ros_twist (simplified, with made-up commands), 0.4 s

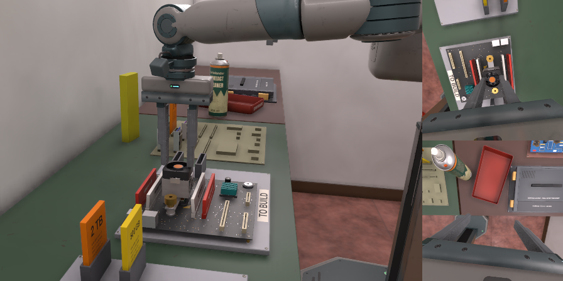R 475 -296 271, 0 0 -100, 0 -100 0, 128. L 525 636 110, -1 0 -100, 99 13 -1, 41. Base. Camera 264 1342 411, 25 -91 -33, -96 -27 3

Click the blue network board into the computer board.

right_twist: {linear: {x: -0.001, y: -0.001, z: 0.000}, angular: {x: 0.00, y: 0.00, z: 0.00}}
right_gripper: {position: 0.128}
left_twist: {linear: {x: 0.002, y: -0.008, z: 0.012}, angular: {x: 0.00, y: 0.00, z: 0.00}}
left_gripper: {position: 0.041}
cmd_vel: {linear: {x: 0.000, y: 0.000}, angular: {z: 0.002}}
